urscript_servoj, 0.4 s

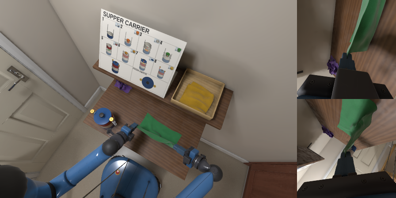R joints 25 0 93 62 -102 -142, 443 -169 165, 18 87 -46, -72 -21 -66, 2. L joints -25 -24 120 -16 -49 -63, 439 104 164, 76 -11 -64, -65 0 -76, 2. Torso joints 791. Base. Camera 293 -51 1037, 36 17 -92, 47 -88 2
servoj([0.4280, -0.0051, 1.6196, 1.0861, -1.7877, -2.4840]) # right
rq_move(250) # right
servoj([-0.4296, -0.4107, 2.0973, -0.2878, -0.8546, -1.0991]) # left
rq_move(250) # left
set_torso([0.791])
set_base([0.000, 0.000, 0.0000])

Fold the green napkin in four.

servoj([0.4338, -0.0098, 1.5942, 1.0686, -1.8119, -2.5078]) # right
rq_move(247) # right
servoj([-0.4490, -0.4327, 2.0863, -0.3045, -0.8484, -1.0651]) # left
rq_move(247) # left
